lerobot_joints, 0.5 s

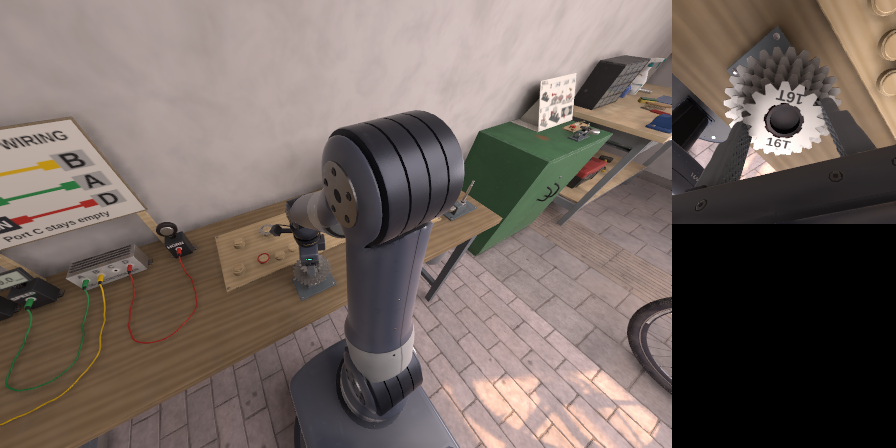R joints -2 17 112 -1 48 -68, 392 9 115, 5 -2 -100, 94 -32 5, 68. Torso joints 530. Base. Camera 12 117 688, 62 -31 -72, -45 -89 0
{"j1.pos": -2.2, "j2.pos": 17.2, "j3.pos": 112.0, "j4.pos": -1.3, "j5.pos": 47.9, "j6.pos": -68.1, "grip.pos": 61, "t1.pos": 529.9, "forward.pos": 0.0, "left.pos": 0.0, "turn_left.pos": 0.0}

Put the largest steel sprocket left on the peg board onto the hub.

{"j1.pos": -1.8, "j2.pos": 18.3, "j3.pos": 111.3, "j4.pos": -1.1, "j5.pos": 48.6, "j6.pos": -68.6, "grip.pos": 52, "t1.pos": 529.7, "forward.pos": 0.0, "left.pos": 0.0, "turn_left.pos": 0.0}
